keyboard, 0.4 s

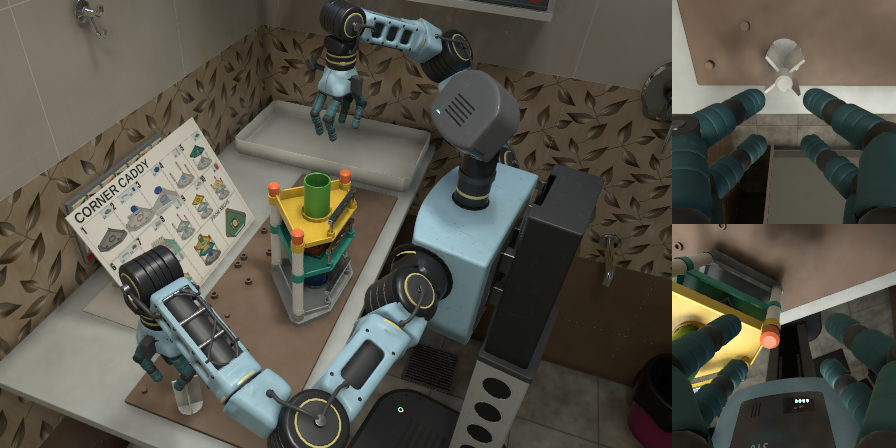R 26 556 1025, 0 100 0, 66 0 75, 54, tips 18 -36 131, 19 35 131, -19 35 131, -19 -35 131. L -239 765 551, 0 100 0, 93 0 -36, 24, tips 19 20 131, 19 -20 131, -19 -20 131, -19 20 131. Base. Camera 904, 3 63 78, 100 -4 0

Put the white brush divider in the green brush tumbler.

L> a1 f21
